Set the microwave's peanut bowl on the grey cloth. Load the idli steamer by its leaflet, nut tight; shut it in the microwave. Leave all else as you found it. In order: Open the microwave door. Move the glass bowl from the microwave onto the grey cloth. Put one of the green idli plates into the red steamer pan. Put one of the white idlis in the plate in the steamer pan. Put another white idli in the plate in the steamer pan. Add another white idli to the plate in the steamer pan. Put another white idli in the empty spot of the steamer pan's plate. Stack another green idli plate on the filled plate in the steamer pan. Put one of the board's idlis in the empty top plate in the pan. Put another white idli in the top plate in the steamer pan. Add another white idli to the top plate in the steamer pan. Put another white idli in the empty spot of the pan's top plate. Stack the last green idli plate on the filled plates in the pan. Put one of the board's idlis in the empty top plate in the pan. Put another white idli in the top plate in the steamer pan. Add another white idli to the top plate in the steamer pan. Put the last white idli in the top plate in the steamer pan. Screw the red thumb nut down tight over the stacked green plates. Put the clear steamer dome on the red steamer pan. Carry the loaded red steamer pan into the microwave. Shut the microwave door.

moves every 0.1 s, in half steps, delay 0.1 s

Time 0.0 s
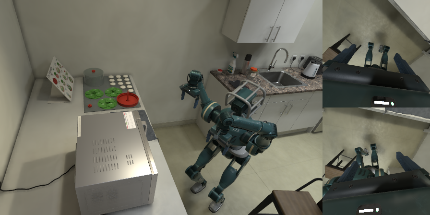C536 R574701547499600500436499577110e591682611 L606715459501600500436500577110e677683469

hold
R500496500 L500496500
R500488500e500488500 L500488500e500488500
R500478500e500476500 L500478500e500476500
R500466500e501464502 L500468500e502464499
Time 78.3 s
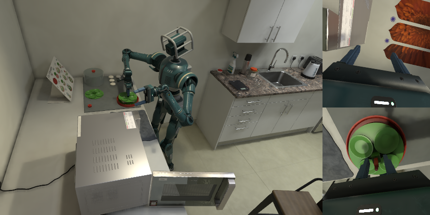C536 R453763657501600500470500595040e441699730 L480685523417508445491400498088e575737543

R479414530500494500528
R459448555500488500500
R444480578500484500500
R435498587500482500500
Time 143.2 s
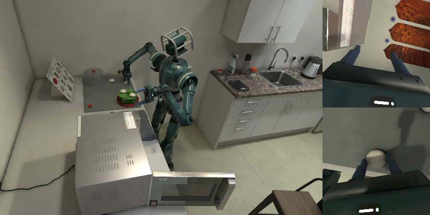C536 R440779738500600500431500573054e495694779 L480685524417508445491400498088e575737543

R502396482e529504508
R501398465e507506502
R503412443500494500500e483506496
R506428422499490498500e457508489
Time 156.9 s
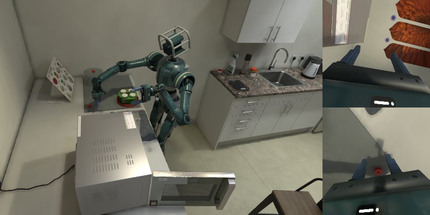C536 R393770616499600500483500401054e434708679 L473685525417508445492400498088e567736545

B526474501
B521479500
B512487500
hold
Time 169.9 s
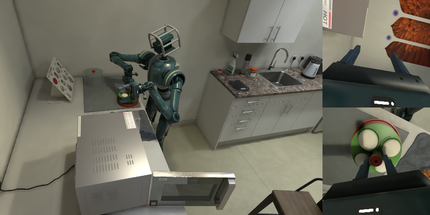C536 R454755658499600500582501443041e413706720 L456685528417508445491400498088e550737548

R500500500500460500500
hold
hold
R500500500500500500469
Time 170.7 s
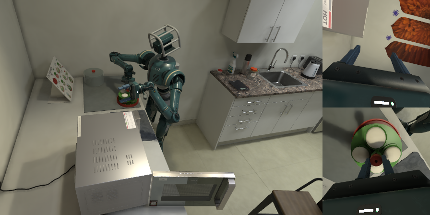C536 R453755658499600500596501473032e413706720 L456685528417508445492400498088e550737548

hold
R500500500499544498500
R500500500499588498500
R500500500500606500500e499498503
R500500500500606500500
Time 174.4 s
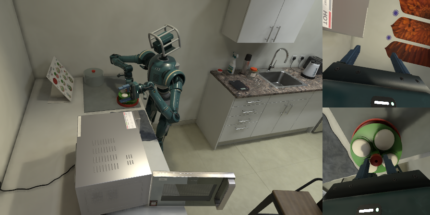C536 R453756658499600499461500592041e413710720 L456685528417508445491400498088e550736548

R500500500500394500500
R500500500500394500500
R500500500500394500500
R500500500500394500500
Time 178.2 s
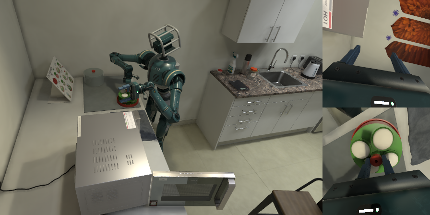C536 R454756658499600499491499400033e413708720 L456685528417508445492400498088e550736548

R498502501500608500500e500498500
R498502501500608500500
R498502501500606500500
R498502501500606500500
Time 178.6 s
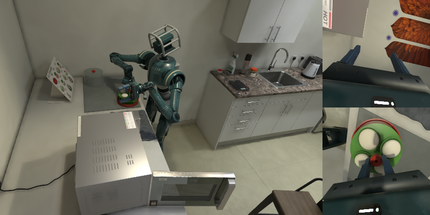C536 R454756657499600499424499435033e413708720 L456685528417508445492400498088e550737548

R498502501500608500500
R498502501500608500500
R500502500500606500500
R500502500500606500500
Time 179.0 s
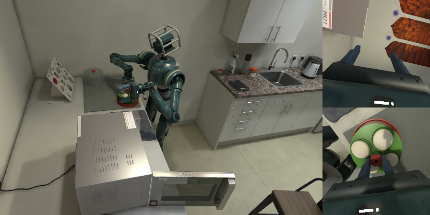C536 R453756657499600500400499508033e413710720 L456685528417508445492400498088e550737548

R500502500500606500500e499500503
R500502500500608500500
R500502500500608500500
R500502500500606500500
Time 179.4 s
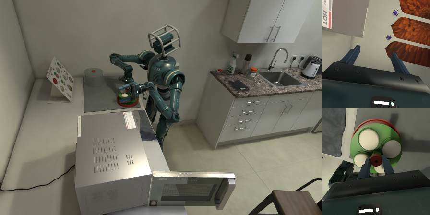C536 R453756658499600500435500576033e413710720 L456685528417508445492400498088e550737548

R500502500498606501500
R500502500500608500500
R500502500500604500500
R500502500500590500500
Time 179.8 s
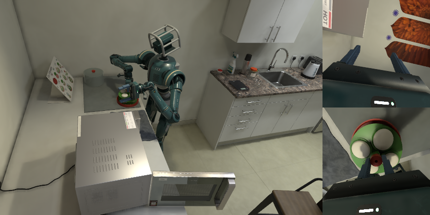C536 R453756658499600500498500600033e414712720 L456685528417508445492400498088e550737548

R500502500500570500510e499498503
R500500500500540500508
hold
hold
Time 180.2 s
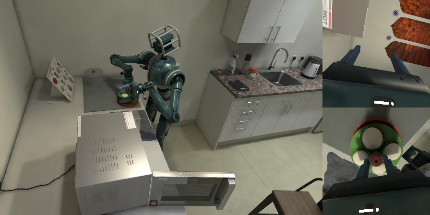C536 R453756658499600500547501588041e414712720 L456685528417508445492400498088e550737548

R500500500498492501500
R500500500498456501500
R500500500500416500500
R500500500500398500500
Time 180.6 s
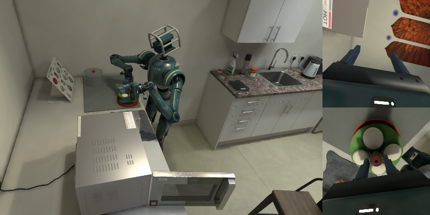C536 R453756658499600499536501593041e414712720 L456685528417508445492400498088e550737548

R500500500500394500500
R500500500500394500500
R500500500500394500500
R500500500500392500500
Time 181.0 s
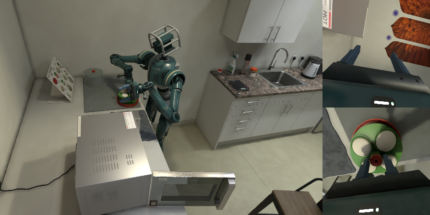C536 R453756658499600499461501592041e414711721 L456685528417508445492400498088e550737548

R500500500501392502500e497490499
R500500500501394502500
R500498500500394500500
R500498500500394500500
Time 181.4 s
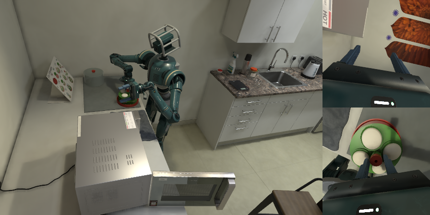C536 R453756658499600499408499538041e413710720 L456685528417508445492400498088e550736548

R500500500500394500500
R500500500500392500500
R500500500500392500500e498490501
R500500500500394500500
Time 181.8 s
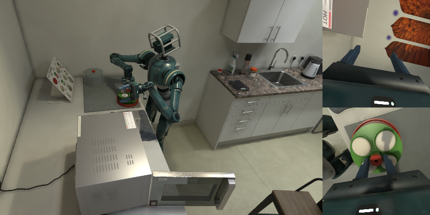C536 R453756658499600499408499462041e413709720 L456685528417508445492400498088e550736548

R500500500500394500500
R500500500500394500500
R500500500498394501500
R500498500498392501500
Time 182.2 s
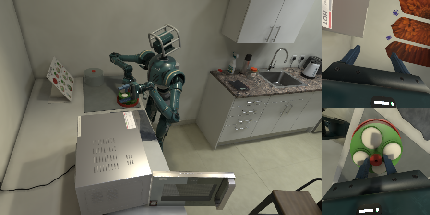C536 R453756658500600499461499408041e413708720 L456685528417508445491400498088e550737548

R500498500501392502500e497492499
R500500500501394502500
R500500500500394500500
R500500500500394500500
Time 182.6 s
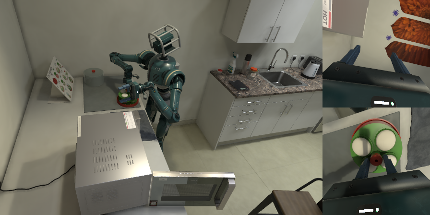C536 R453756658499600499537500407041e413707720 L456685528417508445492400498088e550736548

R500500500500396500500
R500500500500410500500e498488501
R500500500500430500500
R500498500500460500500
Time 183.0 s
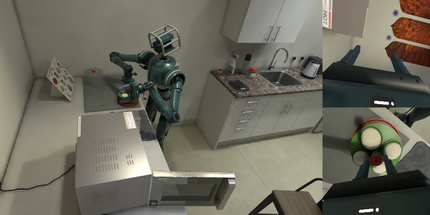C536 R453756658499600499590500456041e413706720 L456685528417508445492400498088e550737548

hold
R500500500
R500502500500500500469
hold
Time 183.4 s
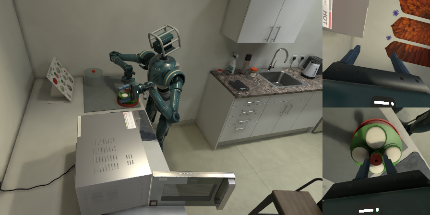C536 R453756658499600499596501472041e413705720 L456685528417508445491400498088e550737548

hold
hold
hold
hold
R500502500500522500500
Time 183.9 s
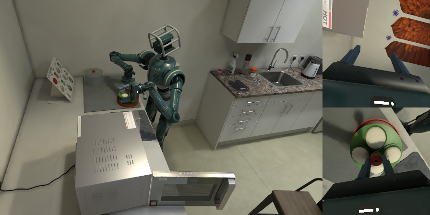C536 R453756658499600499596501473033e413705720 L456685528417508445492400498088e550737548

R500506500500558500500
R500512500500584500500
R500514500500594500500
R500512500500596500500
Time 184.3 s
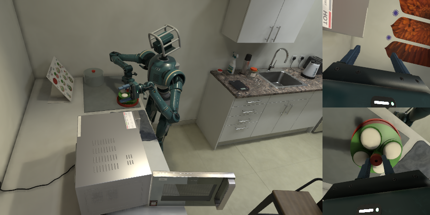C536 R453756658499600499576500434033e413706720 L456685529417508445492400498088e550737548

R500512500500596500500
R500512500500596500500
R500512500499596498500
R500512500499596498500
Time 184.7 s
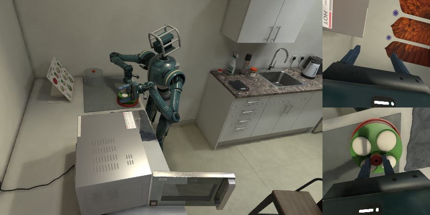C536 R453756658499600499525500403033e413707720 L456685528417508445492400498088e550737548

R500512500499596498500
R500512500500596500500
R500512500500596500500
R500510500499596498500
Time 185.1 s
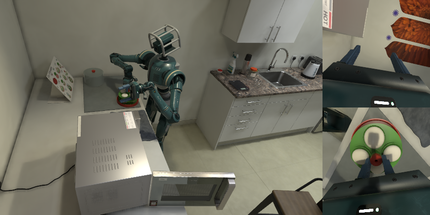C536 R453756658499600499449499414033e413710720 L456685528417508445492400498088e550737548

R500510500499596498500
R500512500499596498500
R500512500500596500500
R500512500499596498500
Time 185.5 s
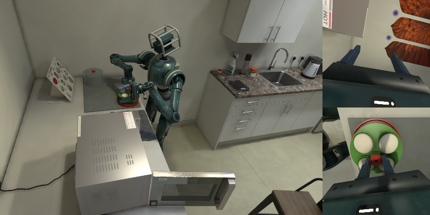C536 R453756658499600499406498466033e414711720 L456685528417508445492400498088e550737548

R500512500499596498500
R500512500501596497500
R500512500501596497500
R500512500501596497500
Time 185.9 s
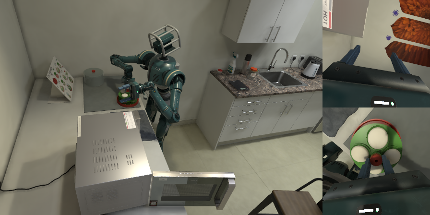C536 R453756658499600499403499525033e414713720 L456685528417508445492400498088e550737548

R500512500499594498500
R500512500499580498500
R500512500502556499500
R500510500502538499500
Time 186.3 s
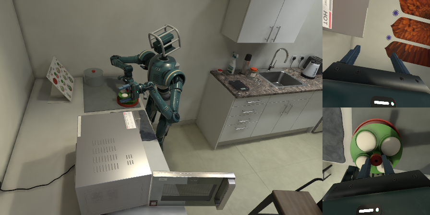C536 R453756658499600499442500582033e414715720 L456685528417508445492400498088e550737548

R500512500499530498500
R500512500499530498500
R500512500500530500500
R500512500502530499500
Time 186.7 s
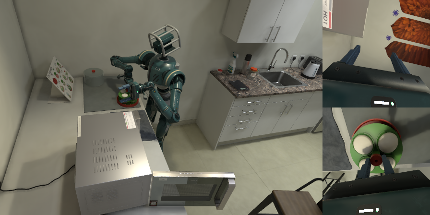C536 R453756658499600499461501592033e414716720 L456685528417508445492400498088e550737548

R500510500501532497500
R500510500499528498500
R500510500500520500500
R500510500500514500500
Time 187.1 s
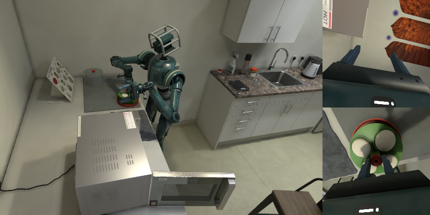C536 R453757658499600499478501597033e415716720 L456685528417508445492400498088e550737548

R500512500500512500500
R500512500500512500500
R500512500499510498500
R500510500501514497500
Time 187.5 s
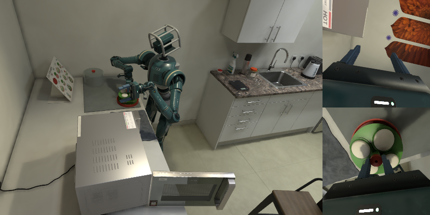C536 R453757658498600499487501599032e415717720 L456685528417508445492400498088e550737548

R500512500501522497500
R500510500500526500500
R500510500500528500500
R502510499500528500500
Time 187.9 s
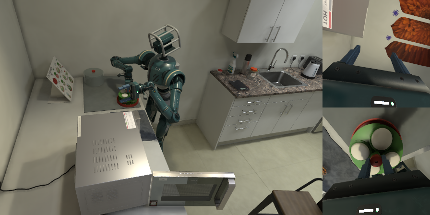C536 R453757658499600499503501600031e415718720 L456685528417508445492400498088e550737548

R502512499499530498500
R502512499499528498500
R500512500499522498500
R500500500500500500500
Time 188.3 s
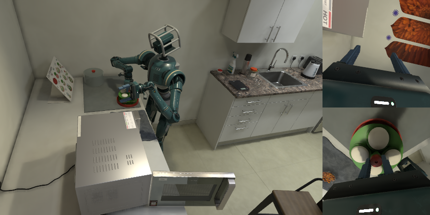C536 R453757658499600499518501598031e415718720 L456685528417508445492400498088e550737548

hold
hold
R500500500500498500500
hold
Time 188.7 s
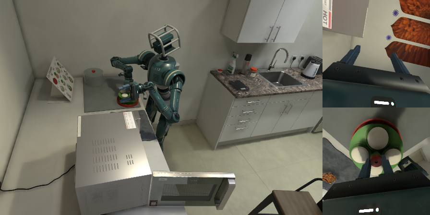C536 R453757658499600499518501598031e415718720 L456685528417508445492400498088e550737548

R500500500500498500513
hold
hold
hold
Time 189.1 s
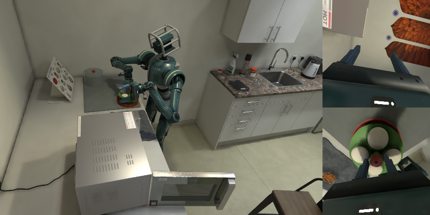C536 R453757658499600499517501598044e415718720 L456685528417508445492400498088e550737548

hold
R496470501e493466498
R493430503500500500512e486430497
R472424517500480500500e492432529
R449446535502454499500e505456567
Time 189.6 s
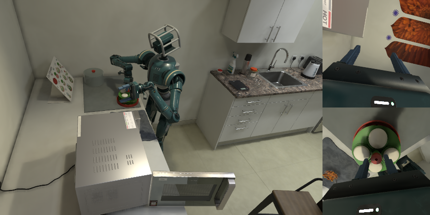C536 R452750658499600499517502599047e413711720 L455685528417508445492400498088e550736548

R428472552502436499500
R417492558500428500500
R416502561499426498500
R416502559502424499500
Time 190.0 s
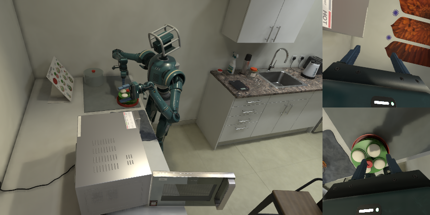C536 R439743668499600499476501597056e417705738 L456685528417508445492400498088e551736548

R414500559502424499500
R414500559501424502500
R414502561500426500500
R416502559500426500500
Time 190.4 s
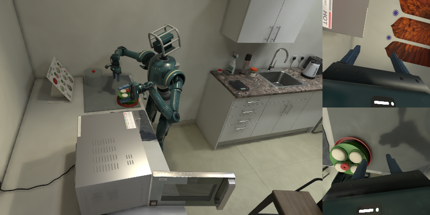C536 R421743681501600500429501570056e426702754 L456685528417508445492400498088e551736548

R416502559499424503500
R416502559499424503500
R414500559501424502500
R414500559500426500500
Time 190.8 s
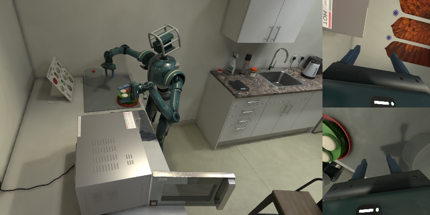C536 R404743694500600500403500524056e432701762 L456685528417508445492400498088e551736548

R416500559500426500500
R416500559501424502500
R416500559501424502500
R416502559500424500500
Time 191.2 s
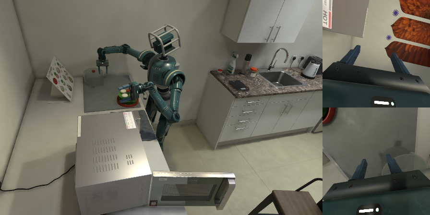C536 R386743707501600500405501470056e433700763 L456685528417508445492400498088e551736548

R414502559500426500500
R413500558499426503500
R415500557499424503500
R415500557501424502500e470498460
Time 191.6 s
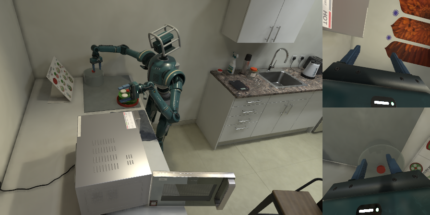C536 R366743722501600500439500421056e429702758 L456685528417508445491400498088e551736548

R438500539501446502500
R472498515501476502500
hold
hold
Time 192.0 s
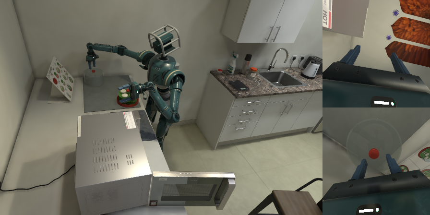C536 R356743729501600500466500406056e425701753 L455685528417508445491400498088e550736548

hold
hold
hold
R519500488
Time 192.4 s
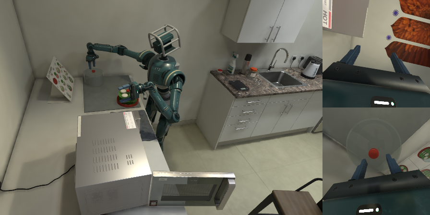C536 R356743729500600500466500406056e425701753 L456685528417508445492400498088e550736548

R536500477
R529500482
hold
hold
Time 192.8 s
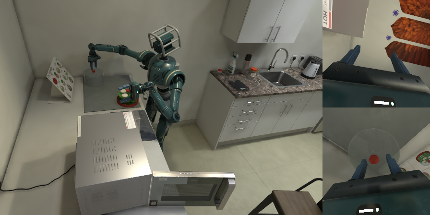C536 R361743726500600500466500406056e428701756 L456685528417508445492400498088e550736548

hold
R502500499
hold
hold
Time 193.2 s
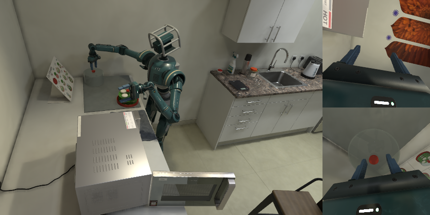C536 R361743726500600500466500406056e428701757 L456685528417508445492400498088e550736548

R486524518500498500496
R474548534500498500494
R480560527500500500500
R494554511
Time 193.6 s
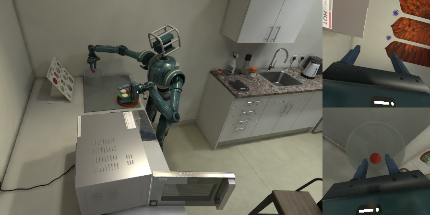C536 R357751730500600500466500406050e427703756 L455685528417508445491400498088e550736548

R501532502
hold
R500502500
R500502500500500500460
hold
